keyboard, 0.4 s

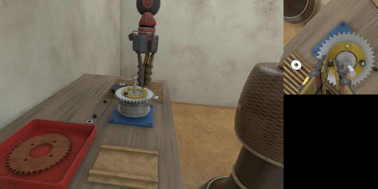R 19 214 622, 0 100 0, -72 0 -70, 13. Camera 356, 2 40 92, 100 -6 0

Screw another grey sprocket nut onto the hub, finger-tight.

> f8 x4
